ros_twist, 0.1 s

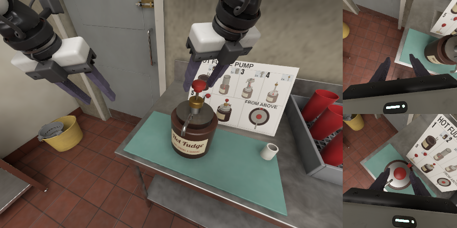R 510 -39 291, 39 17 -91, 40 -91 0, 68. L 458 251 260, 38 -8 -92, 14 -98 14, 66. Base. Camera 153 8 487, 74 7 -67, 9 -100 0

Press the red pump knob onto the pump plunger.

right_twist: {linear: {x: -0.065, y: -0.049, z: 0.125}, angular: {x: -0.01, y: -0.06, z: 0.01}}
right_gripper: {position: 0.068}
left_twist: {linear: {x: 0.000, y: 0.000, z: 0.000}, angular: {x: 0.00, y: 0.00, z: 0.00}}
left_gripper: {position: 0.066}
cmd_vel: {linear: {x: 0.000, y: 0.000}, angular: {z: 0.00}}
